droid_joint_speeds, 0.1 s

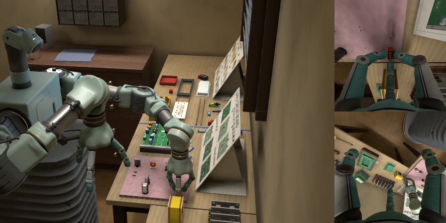R joints 119 60 -85 111 -123 147 88, 386 -320 318, 0 0 -100, 0 100 0, 142, tips 0 -82 147, 71 41 147, -71 41 147. L joints 83 3 -89 61 -130 105 54, 581 -16 32, 0 0 -100, 87 50 0, 21, tips 0 18 147, 16 -9 146, -16 -9 147. Torso joints 291. Base. Camera 708 -1236 984, -12 88 -46, 99 14 0

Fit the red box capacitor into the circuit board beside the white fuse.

[0.00, 0.00, 0.00, 0.00, 0.00, 0.00, 0.00, 0.00, 0.000, 0.000, 0.000, 0.000, 0.000, 0.000, 0.000, 0.000, 0.000, -0.04, -0.01, -0.01, -0.02, -0.01, -0.05, 0.01, 0.85, 0.000, 0.000, 0.000, 0.000, 0.000, 0.000, 0.000, 0.000, 0.000, 0.000, 0.000, 0.000, 0.00]
